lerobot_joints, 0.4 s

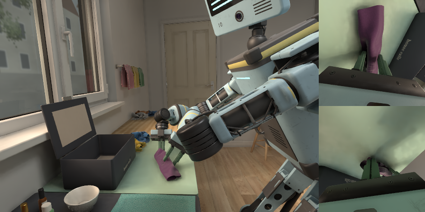R joints 69 33 -52 90 79 -74 -53, 518 -114 20, -1 57 -82, -100 -2 0, 2. L joints 89 12 -95 107 27 -96 12, 467 -1 32, 58 7 -81, 81 8 58, 34. Torso joints 410. Base. Camera 390 794 389, 14 -98 -14, -99 -13 -5
{"right_j1.pos": 68.7, "right_j2.pos": 33.5, "right_j3.pos": -51.5, "right_j4.pos": 89.8, "right_j5.pos": 78.8, "right_j6.pos": -73.6, "right_j7.pos": -52.6, "right_grip.pos": 2, "left_j1.pos": 89.3, "left_j2.pos": 12.0, "left_j3.pos": -95.4, "left_j4.pos": 106.7, "left_j5.pos": 27.0, "left_j6.pos": -95.7, "left_j7.pos": 11.7, "left_grip.pos": 31, "t1.pos": 409.7, "forward.pos": 0.0, "left.pos": 0.0, "turn_left.pos": 0.0}

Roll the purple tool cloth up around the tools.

{"right_j1.pos": 68.6, "right_j2.pos": 33.5, "right_j3.pos": -51.6, "right_j4.pos": 89.8, "right_j5.pos": 78.6, "right_j6.pos": -73.6, "right_j7.pos": -52.5, "right_grip.pos": 0, "left_j1.pos": 89.5, "left_j2.pos": 12.0, "left_j3.pos": -95.1, "left_j4.pos": 107.4, "left_j5.pos": 27.3, "left_j6.pos": -96.4, "left_j7.pos": 11.7, "left_grip.pos": 34, "t1.pos": 409.7, "forward.pos": 0.0, "left.pos": 0.0, "turn_left.pos": 0.0}
